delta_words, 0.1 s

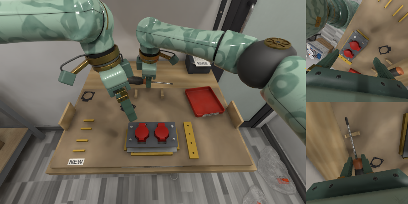R -18 390 437, -5 99 11, 0 11 -99, 26. L -74 299 246, 21 97 -13, -41 20 89, 104. Base. Head 0 50. Camera 499, 0 77 64, 100 0 0

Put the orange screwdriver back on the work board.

R right 1 down 28 away 10 tipaway 1 tipright 3 close 26 L right 19 down 32 near 19 tipaway 8 cw 19 tipleft 8 open 5 B500500500
